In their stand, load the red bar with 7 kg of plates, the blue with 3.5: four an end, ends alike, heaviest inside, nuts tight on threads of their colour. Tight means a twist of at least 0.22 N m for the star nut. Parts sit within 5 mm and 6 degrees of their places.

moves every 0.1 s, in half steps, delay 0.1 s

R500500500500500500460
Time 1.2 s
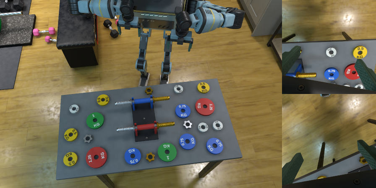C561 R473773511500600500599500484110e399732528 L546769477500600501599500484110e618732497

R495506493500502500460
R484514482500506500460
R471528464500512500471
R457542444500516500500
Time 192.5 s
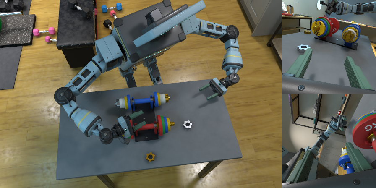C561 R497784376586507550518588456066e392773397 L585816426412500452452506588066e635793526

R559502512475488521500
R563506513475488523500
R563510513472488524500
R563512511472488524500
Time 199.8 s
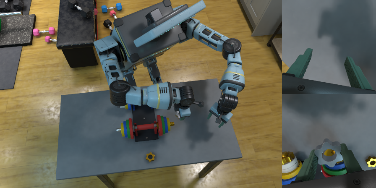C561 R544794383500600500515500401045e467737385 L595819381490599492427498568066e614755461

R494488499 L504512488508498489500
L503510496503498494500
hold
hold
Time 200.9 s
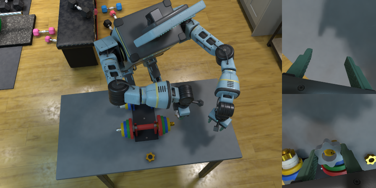C561 R543792383500600500515500401045e466736385 L596822377500600500425500566066e605756453

B501488471
R494500497 B501482456
B501476444
B501473436
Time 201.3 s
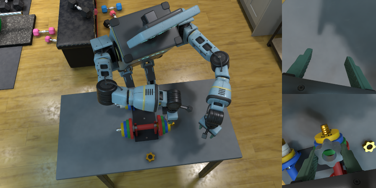C561 R524792375500600500504500400045e452736385 L577822364500600500432500573066e596756442

L498498500 B501471431
B501471430
B501472432
B501474437
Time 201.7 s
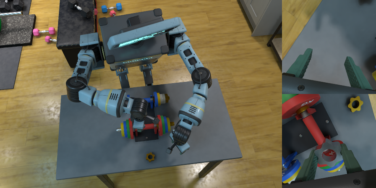C561 R479792364500600500481500402045e408736393 L528822342500600500451500587066e562756410

B501477447
B501482459
B501489472
B501495487
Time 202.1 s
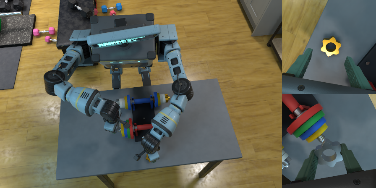C561 R453792364500600500468500405045e386736401 L498822335501600500463500593066e541756398

hold
hold
hold
hold
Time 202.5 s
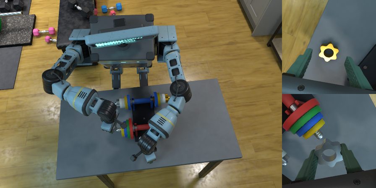C561 R453792364500600500468500405045e386736401 L498822334500600500464500593066e541756397

L504510503
L509524505
L515540508
L515550510500498500500
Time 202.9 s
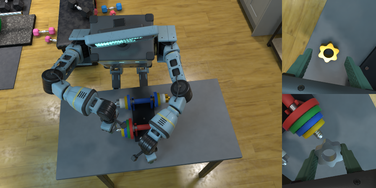C561 R453792363500600500468500405045e386736401 L500827335500600500464500593066e543759398

L511548508
L504540503
L502530500
L500524500
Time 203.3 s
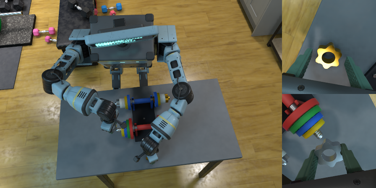C561 R453792363500600500468500405045e386736401 L501836336500600500463500593066e545763397

L500514500
hold
hold
L500500500500500500460
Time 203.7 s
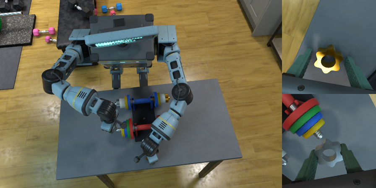C561 R453792363500600500468500405045e386736401 L501837336500600500463500593066e544764397

L500500500500500500460
L500500500500500500460
L500500502500500500460
L500500500500500500490
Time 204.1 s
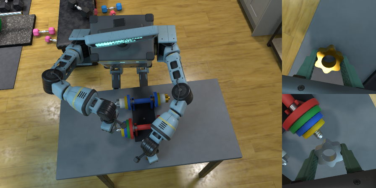C561 R453792363500600500468500405045e386736401 L501837336500600500463500593045e544764397

L500500500500500500490
L500500500500500500490
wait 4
L500484500
L500470500
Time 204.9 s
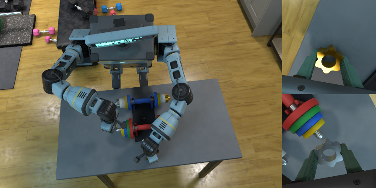C561 R453792363500600500468500405045e386736401 L501837336500600500463500593045e544764397

L498462500
L500466500
L500478500
hold
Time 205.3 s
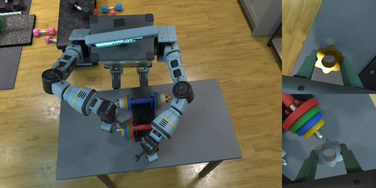C561 R453792364500600500468500405045e386736401 L501830336500600500463500593045e545760398

hold
hold
B500502502
B501509507
B501517513
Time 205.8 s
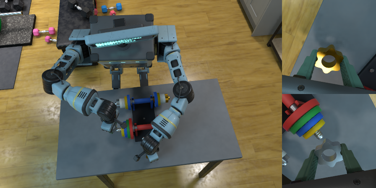C561 R454792363500600500468500405045e386736401 L502830336501600500462500593045e546760398

B502524518
B502527521
B502527521
B502524519
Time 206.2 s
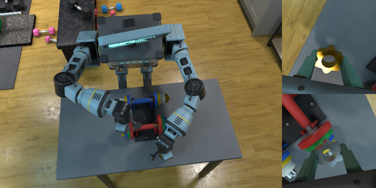C561 R473792362500600500473500404045e401736397 L522830338500600500457500590045e560760402

B501519514
B501510508
hold
hold
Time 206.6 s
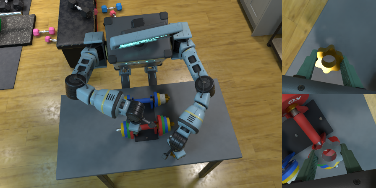C561 R485792362500600500477500403045e414736394 L535830340500600500454500589045e573760405

hold
hold
hold
hold
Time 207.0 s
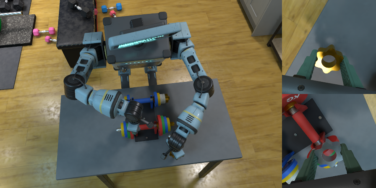C561 R484792362500600500477500403045e413736393 L534830340500600500454500589045e572760405

hold
R492496501499498494500 L503498506497502508500
R486494502500498486500 L509496511496502516500
R477492505499496478500 L512494516495504520500
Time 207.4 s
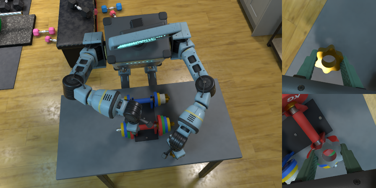C561 R483791362503600499478500403045e412736394 L535830341497600499455500589045e574760406

R469492506498496471500 L509494519493506523500
R465494505499494465500 L513494522490506529500
R467496506499494464500 L517492525491506533500
R467500506499494465500 L516492528491506535500
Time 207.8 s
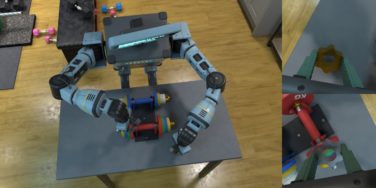C561 R475790364529596499482504402045e390743398 L538828346474596493459496591045e593762414

R469502504499494465500 L516492528489506535500
R469508504499492464500 L516490528489506535500
R471510506499492464500 L514488530491508535500
R471514506499494464500 L512488530491508535500
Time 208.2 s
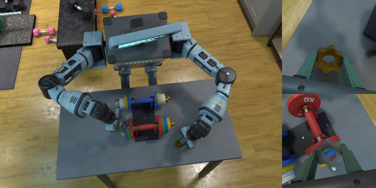C561 R468792364554584500489506401045e373753405 L541826352449585487465493593045e607769426

R473516506499494464500 L512488530489506535500
R473518504499494464500e450542542 L512488530489506535500
R473518504499494464500e458542539 L512488532491508535500
R473522504499494465500 L510488532491508535500
